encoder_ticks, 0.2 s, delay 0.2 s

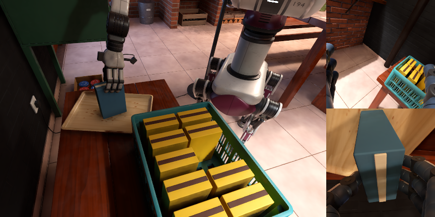R joints 142 65 34 98 -104 -40 -18, 653 -475 159, 32 -8 -94, 50 86 10, 49, tips 0 -34 144, 23 32 146, 0 32 147, -23 32 147. L joints 139 120 55 144 -1 19 -1, 562 396 401, 98 -16 -15, -11 -95 28, 126, tips 0 76 145, 23 -74 147, 0 -74 147, -23 -74 147. Torso joints 55. Camera 1103 -21 594, -67 -31 -67, -45 89 5
3662,2784,2434,3162,864,1590,1838,49,0,-34,144,23,32,146,0,32,147,-23,32,147,3627,3415,2679,3683,2040,2259,2038,126,0,76,145,23,-74,147,0,-74,147,-23,-74,147,55

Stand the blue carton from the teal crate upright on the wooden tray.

3696,2800,2430,3186,868,1564,1832,90,0,-58,144,23,57,146,0,57,147,-23,57,147,3626,3416,2681,3684,2040,2258,2038,126,0,76,145,23,-74,147,0,-74,147,-23,-74,147,55
